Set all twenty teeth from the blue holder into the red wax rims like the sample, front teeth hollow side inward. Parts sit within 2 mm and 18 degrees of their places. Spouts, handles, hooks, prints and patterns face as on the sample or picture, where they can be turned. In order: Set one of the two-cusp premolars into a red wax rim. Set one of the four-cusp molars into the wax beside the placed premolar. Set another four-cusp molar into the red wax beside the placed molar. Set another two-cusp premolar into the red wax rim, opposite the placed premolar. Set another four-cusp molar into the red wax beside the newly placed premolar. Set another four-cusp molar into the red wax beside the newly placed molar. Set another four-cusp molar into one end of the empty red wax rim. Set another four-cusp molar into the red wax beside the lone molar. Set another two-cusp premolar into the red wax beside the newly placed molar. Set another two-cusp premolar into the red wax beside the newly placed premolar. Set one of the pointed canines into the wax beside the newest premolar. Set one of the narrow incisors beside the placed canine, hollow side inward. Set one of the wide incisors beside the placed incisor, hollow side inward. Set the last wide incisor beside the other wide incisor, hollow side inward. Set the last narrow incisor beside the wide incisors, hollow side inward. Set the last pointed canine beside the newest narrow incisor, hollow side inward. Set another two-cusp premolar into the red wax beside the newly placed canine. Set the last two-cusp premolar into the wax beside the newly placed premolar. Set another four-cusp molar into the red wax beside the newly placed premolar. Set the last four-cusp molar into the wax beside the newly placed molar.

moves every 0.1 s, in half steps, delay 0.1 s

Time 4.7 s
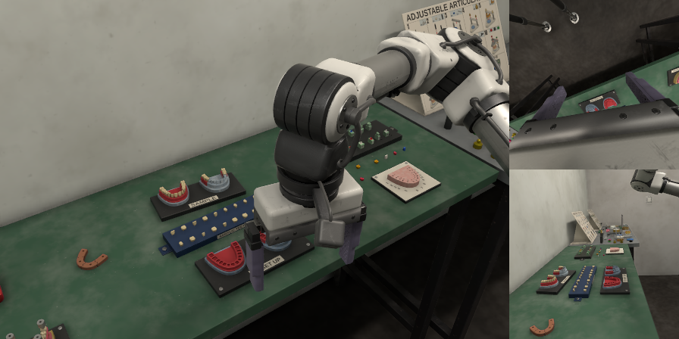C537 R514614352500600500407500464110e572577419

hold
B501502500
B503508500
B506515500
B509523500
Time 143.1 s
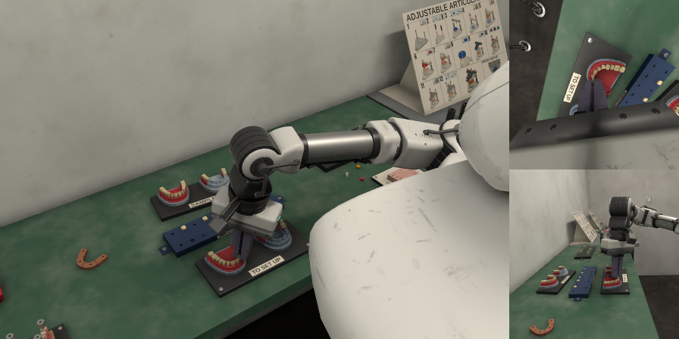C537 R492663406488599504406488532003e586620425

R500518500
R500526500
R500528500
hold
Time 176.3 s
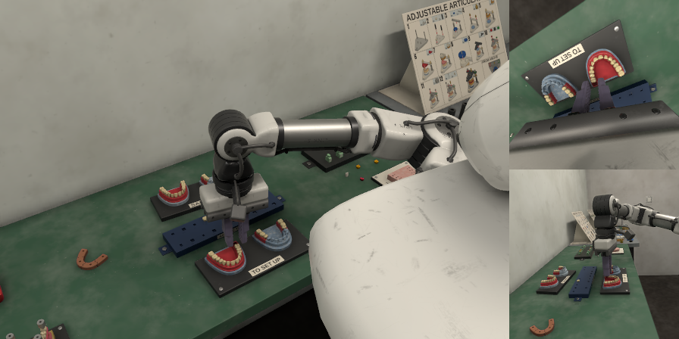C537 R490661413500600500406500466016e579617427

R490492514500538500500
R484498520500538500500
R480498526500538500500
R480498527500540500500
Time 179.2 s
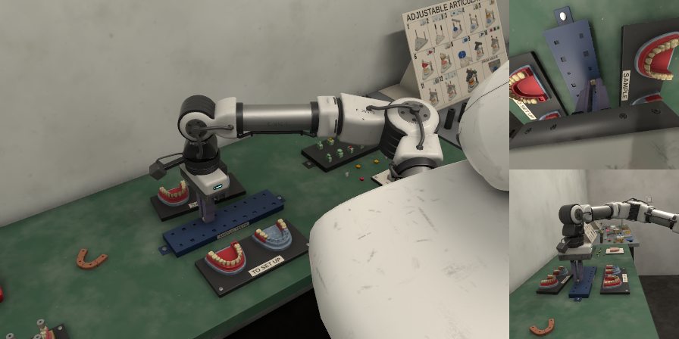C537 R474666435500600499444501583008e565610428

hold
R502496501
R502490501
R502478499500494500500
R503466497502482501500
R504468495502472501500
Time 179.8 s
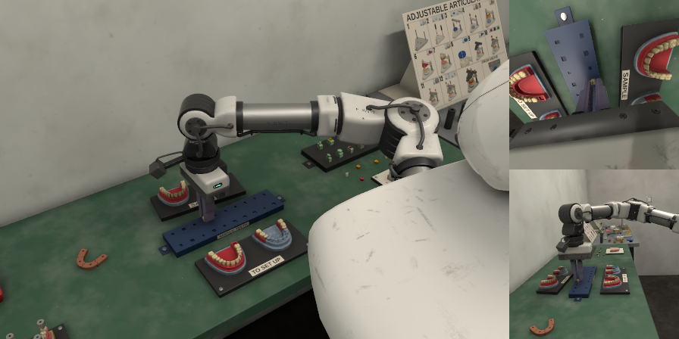C537 R474665435500600499443501582007e565610428

R507472491500466500500
R510480486498462499500
R511488482500460500500
R514496479500462500500
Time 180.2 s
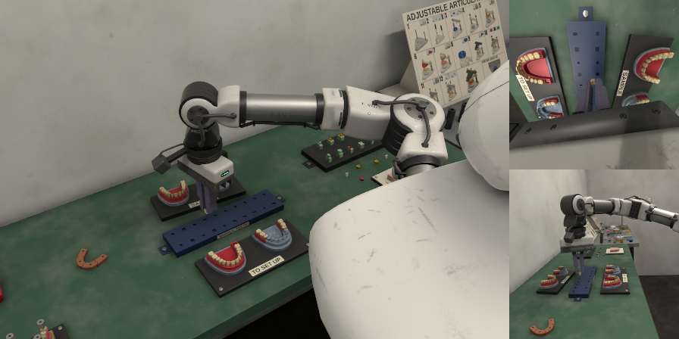C537 R476659433500600500426500567007e566608427

R517496478500462500500
R517498478500462500500
R515500477500462500500
R517500478498462499500
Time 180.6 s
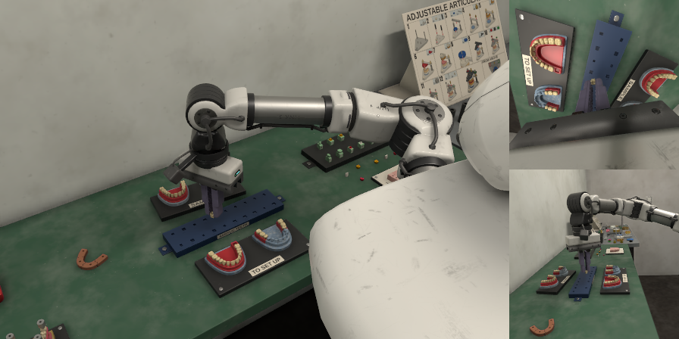C537 R479658429500600500410500544007e569609427

R517498478498462499500
R517500478500462500500
R517500478500462500500
R517502478500462500500
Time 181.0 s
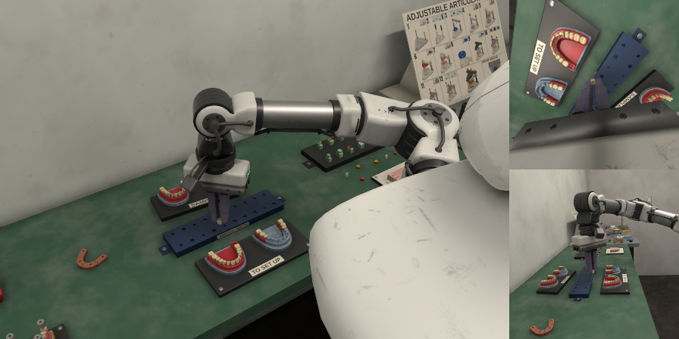C537 R482658424500600500402500518007e573611427

R515502477500462500500
R515502477500462500500
R515502477500462500500
R516504482501462498500
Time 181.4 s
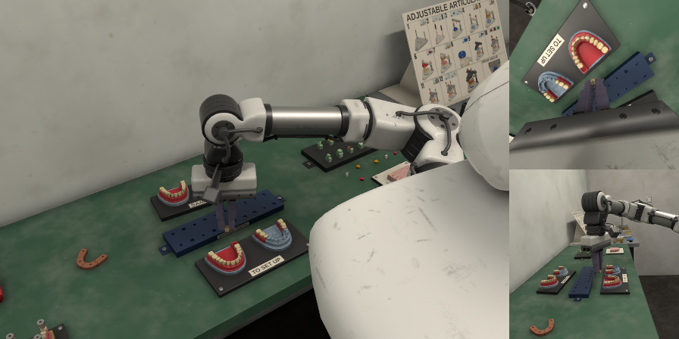C537 R485658419500600500401500490007e575613427

R513504485501460498500
R508504488498462499500
R505508491498466499500
R503510497500476500500e504500499
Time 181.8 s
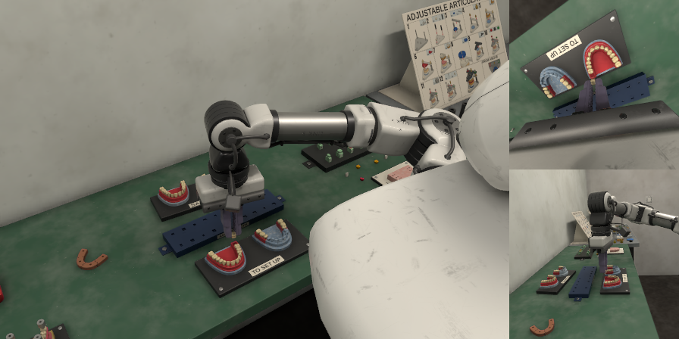C537 R488659416500600500407500463007e577616427

hold
hold
R500500500500500500500
hold
R500504500
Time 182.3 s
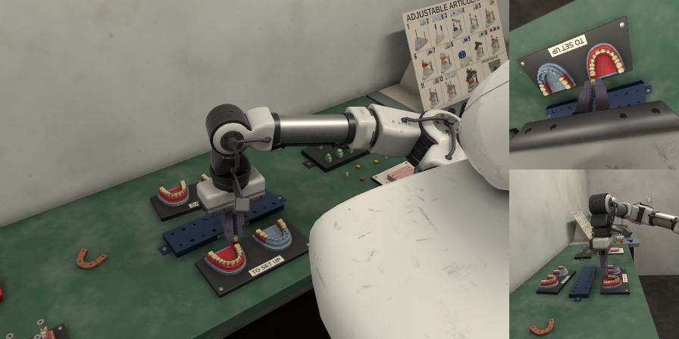C537 R489660416500600500412500453007e578616427

R500512500
R500516500
R500514500
R500510500
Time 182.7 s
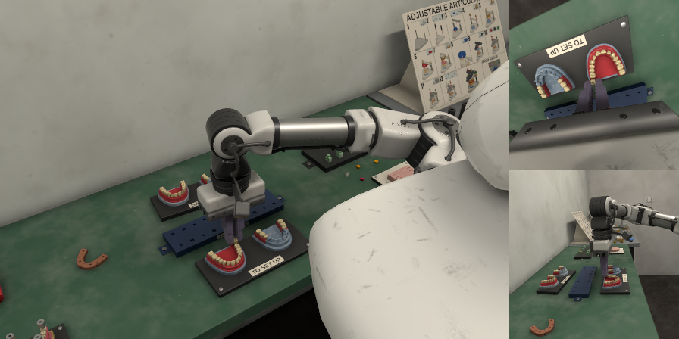C537 R489662416500600500412500453007e578617427

R500510500
R500514500
R500518500
R500522500
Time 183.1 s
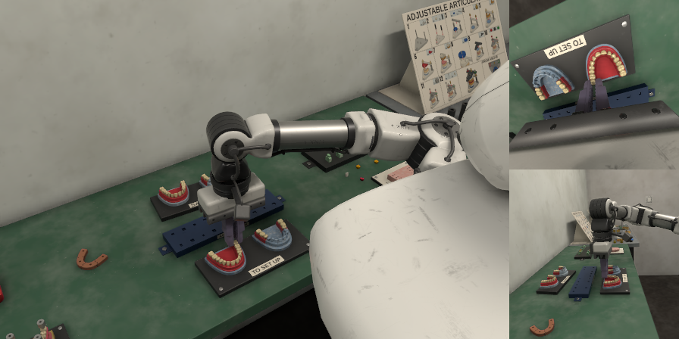C537 R488663415500600500412500453007e578618427

hold
hold
R500512500
R500502500500500500510
R500500500500500500509
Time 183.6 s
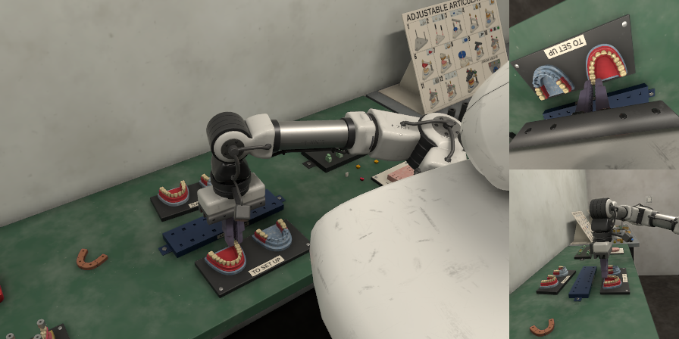C537 R488664415500600500412500453007e578618427

hold
hold
hold
hold
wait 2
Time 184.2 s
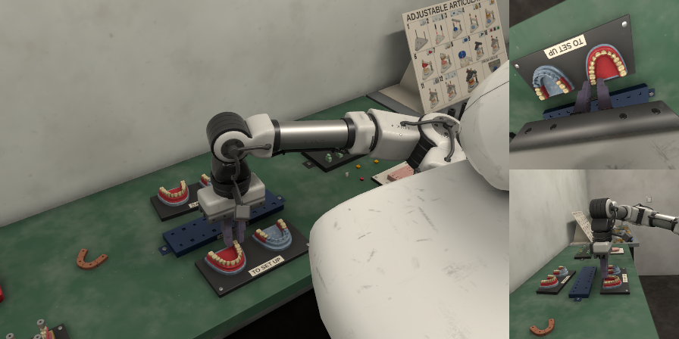C537 R488664416500600500412500453016e578618427

hold
R500490500
R500478500
R500464500
R500456500
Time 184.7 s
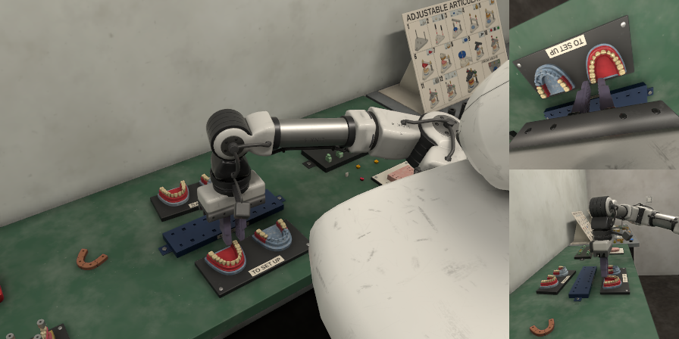C537 R488661415500600500412500453016e578616427

R502444494
R504434487
R508432479
R510440474
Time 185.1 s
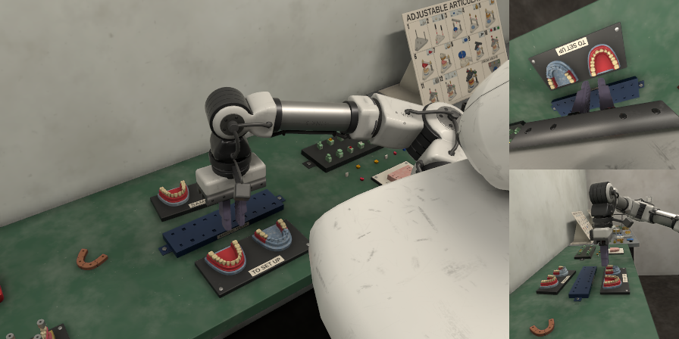C537 R489650414500600500412500453016e577611426

R510454474
R509466477
R506482487
hold
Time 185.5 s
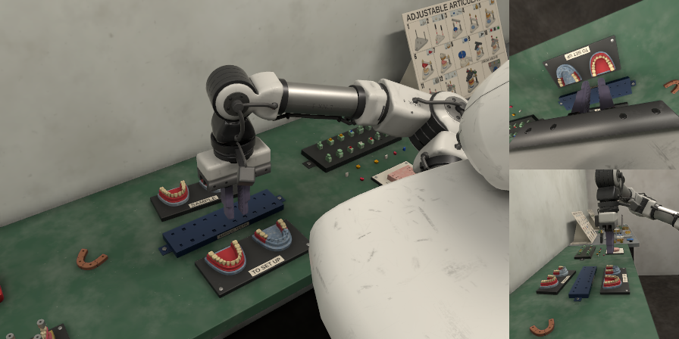C537 R491640409500600500412500453016e577605424

hold
hold
hold
hold
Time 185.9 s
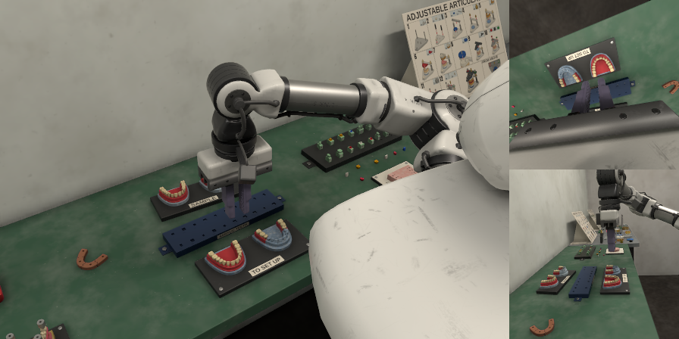C537 R491639408500600500412500453016e577605424

hold
hold
hold
hold
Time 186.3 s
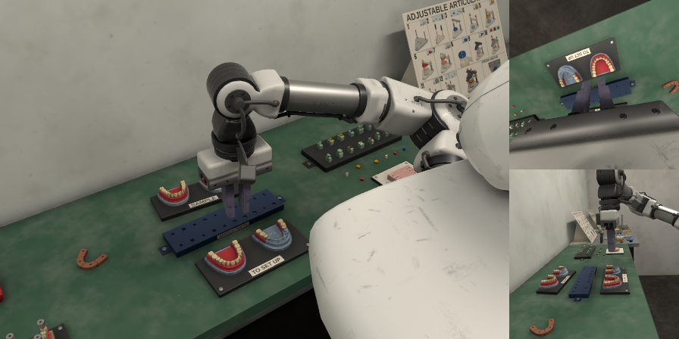C537 R491639408500600500412500453016e577605424

done
